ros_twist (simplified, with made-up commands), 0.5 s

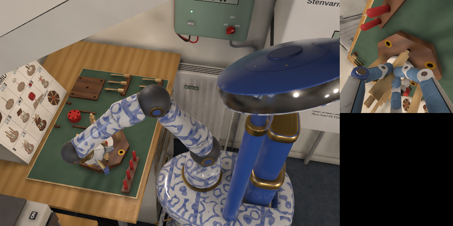R 447 19 913, -9 -58 -81, 92 26 -29, 6, tips 0 -15 145, 3 1 141, -14 7 146. Base. Camera 52 721 2062, 12 -63 -77, -98 -19 0

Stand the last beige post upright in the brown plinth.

twist: {linear: {x: 0.002, y: 0.003, z: -0.011}, angular: {x: 0.00, y: 0.00, z: 0.03}}
gripper: {position: 0.000}
thumb: {thumb_x: 0.000, thumb_y: 0.000, thumb_z: 0.000}
index: {index_x: -0.002, index_y: -0.003, index_z: -0.002}
middle: {middle_x: 0.000, middle_y: 0.000, middle_z: 0.000}
cmd_vel: {linear: {x: 0.000, y: 0.000}, angular: {z: 0.000}}
